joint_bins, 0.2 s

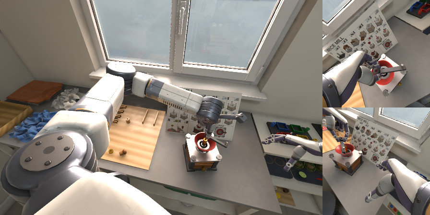R joints 54 21 -39 59 82 -78 -26, 632 -102 223, -34 26 -90, 61 79 0, 96, tips 15 -12 123, 21 106 124, 4 106 125, -13 107 122, -28 104 102. L joints 80 44 -96 113 50 -79 102, 527 148 230, -11 -18 -98, -90 -40 18, 13, tips 15 -33 123, 24 -58 125, 7 -62 125, -10 -43 56, -22 -42 51. Torso joints 888. Base. Camera 111 56 754, 53 49 -69, 68 -74 0

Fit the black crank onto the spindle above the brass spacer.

128 128 128 128 128 128 128 255 128 128 128 128 128 128 128 128 128 128 128 128 128 128 128 126 128 128 126 128 130 127 0 128 130 130 128 127 128 128 126 129 128 128 128 128 128 128 128 128 128 128
